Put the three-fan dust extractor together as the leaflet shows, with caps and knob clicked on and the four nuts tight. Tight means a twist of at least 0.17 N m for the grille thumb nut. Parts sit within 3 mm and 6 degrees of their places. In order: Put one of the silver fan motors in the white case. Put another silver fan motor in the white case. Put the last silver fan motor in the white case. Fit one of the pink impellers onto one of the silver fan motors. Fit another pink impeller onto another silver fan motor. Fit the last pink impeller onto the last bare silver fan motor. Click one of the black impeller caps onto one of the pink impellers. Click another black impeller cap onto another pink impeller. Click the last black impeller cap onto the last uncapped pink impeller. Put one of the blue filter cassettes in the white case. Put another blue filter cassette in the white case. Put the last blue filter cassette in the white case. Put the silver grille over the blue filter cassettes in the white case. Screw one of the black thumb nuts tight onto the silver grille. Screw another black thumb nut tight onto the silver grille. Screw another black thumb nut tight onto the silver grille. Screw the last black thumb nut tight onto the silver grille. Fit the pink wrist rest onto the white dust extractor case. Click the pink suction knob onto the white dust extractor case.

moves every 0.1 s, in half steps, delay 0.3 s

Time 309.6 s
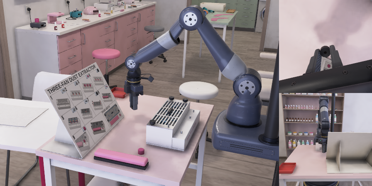C521 R496668640501600500546500411023e557555620

R544464418500418500500
R541470425500418498500
R539472427500418498500
R539474427500418500500
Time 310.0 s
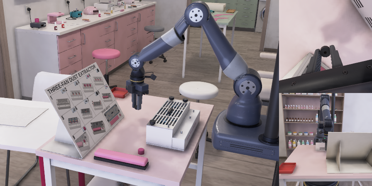C521 R501664630499600500572501431023e561550615

R540474429498416500500
R538474431498418498500
R538474431500418498500
R538476429500418500500
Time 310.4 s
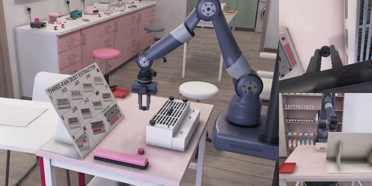C521 R510657612499600500600501495023e572541605

R538474429500418500500
R539472427500418498500
R541472423498418498500
R544472418498420498500
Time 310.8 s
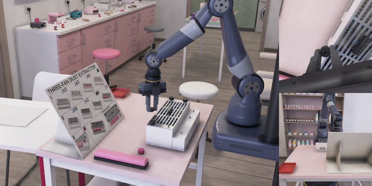C521 R517653598500600501588500548023e579537600

R546472414498426500500
R544476418498434500500
R533488438500456498500
R522502460500480498500
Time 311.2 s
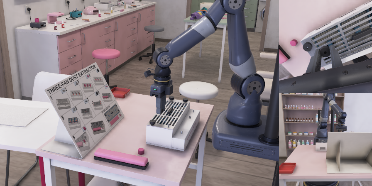C521 R527646578500600501538500592023e591533594

R509506482498494500500
R503502495498498500500
hold
hold
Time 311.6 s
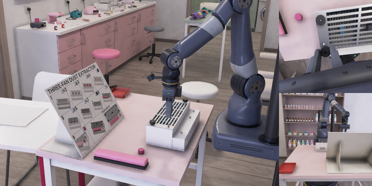C521 R532645568500600500517500598023e594533591

hold
hold
R500500502
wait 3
R502514502
R502528502
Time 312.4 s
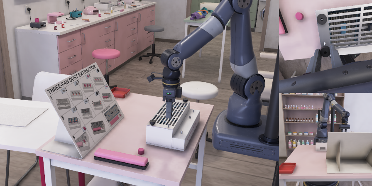C521 R532645568500600500517500598023e593533591

R500530502
R500522500500498500500
R502514500500488500500
R502510502500478500500
R502508502500476500500
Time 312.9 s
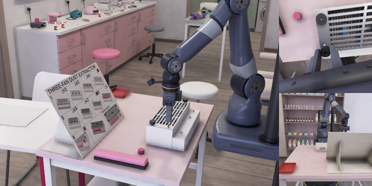C521 R532650568500600500517500598023e590534590

R500508502500476500500
R500508502500474500500
R500510502498476500500
R502510502498484500500
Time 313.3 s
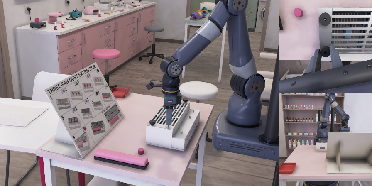C521 R532653568500600500504500600023e589534589

R502510502
hold
hold
R500504502502516500500
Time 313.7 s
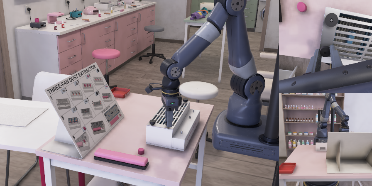C521 R532655568500600500488500599023e587535589

R500504502502536500500
R500502502500568502500
R500502502500596502500
R501502504500606500500
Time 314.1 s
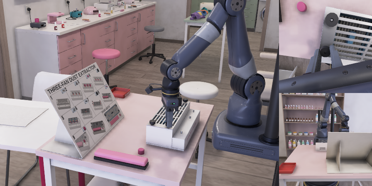C521 R532655568500600500495500600023e587535589

R501502504500608500500
R501502504500610500500
R503502504500612500500
R503502504500610500500
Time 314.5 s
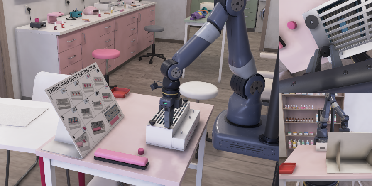C521 R532655568500600500560500580023e587535589

R503502504500610500500
R503502504500610500500
R503502504500610500500
R503502506500610500500
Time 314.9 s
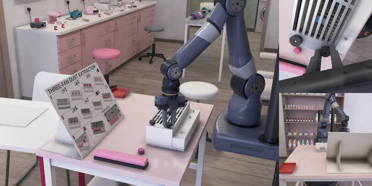C521 R532655568500600500598500521023e587535589

R505502505500610500500
R505502503500610500500
R505502503500610500500
R502502502500612500500
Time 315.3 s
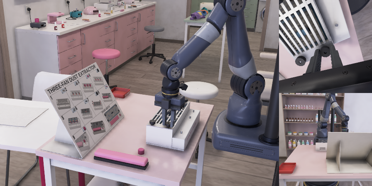C521 R532655568500600500576500435023e587535589

R502502502500612500500
R503502504500610500500
R503502504500608500500
R503502504500610500500
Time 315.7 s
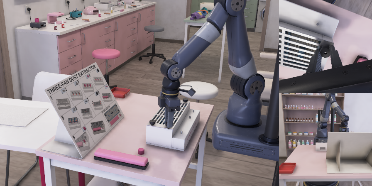C521 R532655568500600500505500400022e587535589

R503502504500610500500
R503502504500610500500
R503502504500610500500
R503502504500610500500
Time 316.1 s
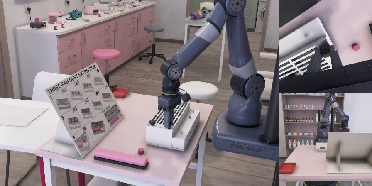C521 R532655568500600500431500428022e587535589

R503502504500612500500
R503502504500610500500
R503502504500610500500
R503502504500610500500
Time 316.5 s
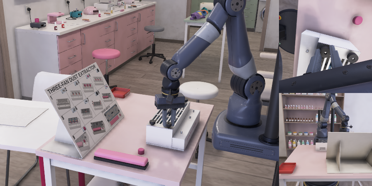C521 R532656568500600500400500501022e587535589

R503502504500604500500
R505502503500564500500
R505502503500524500500
hold
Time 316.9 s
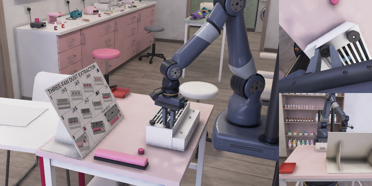C521 R532656568500600500431500573022e587535589

hold
R505502503502502500514
R505502503502502500508
hold
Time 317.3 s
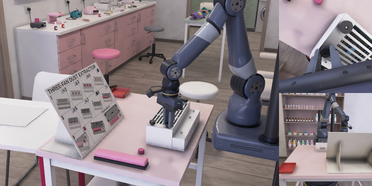C521 R532656568500600499446500584022e587535589

hold
hold
R500498502
R500498502500474500516
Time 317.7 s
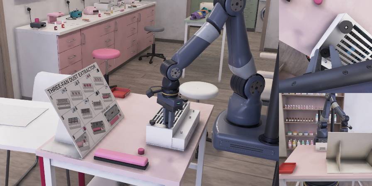C521 R532656568500600500447500585024e587535589

R500498500500430500500
R500498500500400500500
R500500502500392500500
R502500502500390500500
